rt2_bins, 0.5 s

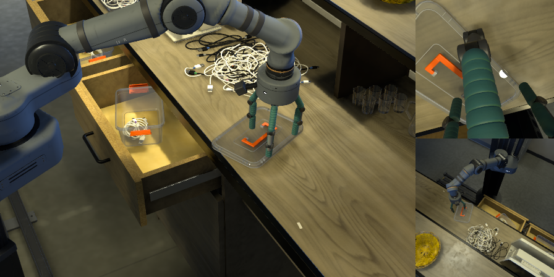R 590 -309 218, 1 8 -100, -1 -100 -8, 108. Base. Camera -470 -1042 1235, 58 52 -62, 65 -76 -3

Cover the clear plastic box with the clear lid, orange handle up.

0 129 126 110 128 133 128 39 128 128 128
